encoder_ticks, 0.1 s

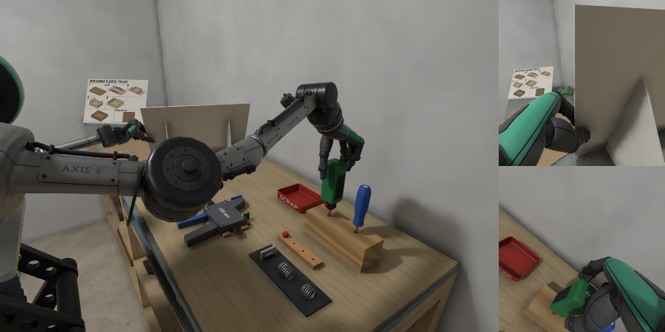R joints 72 18 -41 50 37 -69 13, 717 -198 216, 3 -1 -100, 100 7 3, 68, tips 15 5 125, 23 88 126, 6 88 126, -10 41 62, -21 39 56. L joints -18 35 21 108 -22 -41 98, 467 563 127, 72 18 -67, -25 -83 -50, 0, tips 14 -38 124, 22 -50 125, 6 -52 124, -10 -42 56, -22 -42 51. Torso joints 340. Base. Camera 188 -630 508, 50 77 -40, 84 -54 0
2869,2247,1585,2616,2464,1264,2198,68,15,5,125,23,88,126,6,88,126,-10,41,62,-21,39,56,1838,2451,2284,3276,1801,1584,3168,0,14,-38,124,22,-50,125,6,-52,124,-10,-42,56,-22,-42,51,340,0,0,2048

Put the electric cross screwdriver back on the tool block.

2870,2245,1584,2612,2464,1265,2197,71,15,3,125,24,89,126,6,90,125,-10,41,64,-21,39,58,1851,2508,2280,3210,1851,1650,3171,0,17,-58,116,20,-41,121,6,-45,121,-10,-42,56,-22,-42,51,340,0,0,2048
